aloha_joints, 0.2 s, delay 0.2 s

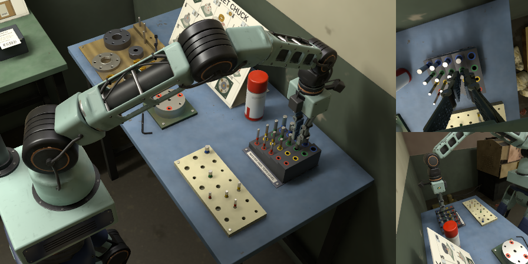R joints 22 57 25 69 -24 58 5, 650 -89 96, 1 1 -100, 0 -100 -1, 9. Torso joints 400. Base. Camera -52 -704 1080, 35 58 -74, 85 -52 -1
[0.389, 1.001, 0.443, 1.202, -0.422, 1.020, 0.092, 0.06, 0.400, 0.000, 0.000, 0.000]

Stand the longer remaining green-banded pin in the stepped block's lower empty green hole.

[0.387, 1.010, 0.438, 1.206, -0.424, 1.007, 0.094, 0.00, 0.400, 0.000, 0.000, 0.000]
